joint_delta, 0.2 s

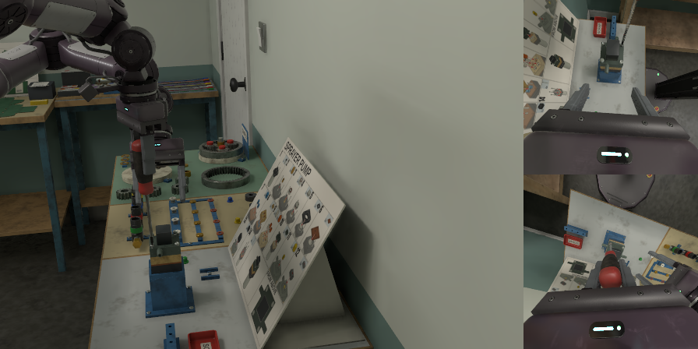R joints 136 5 -112 92 -71 45 150, 440 31 302, -1 0 -100, -45 89 0, 29. L joints 117 65 -119 115 -51 29 61, 453 159 187, 3 -57 -82, -100 -6 1, 78. Torso joints 727. Base. Camera 539 -1042 646, 10 94 -33, 99 -11 -3

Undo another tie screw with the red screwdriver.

R501498488509520499443471 L499500499499501499499500 B500500500
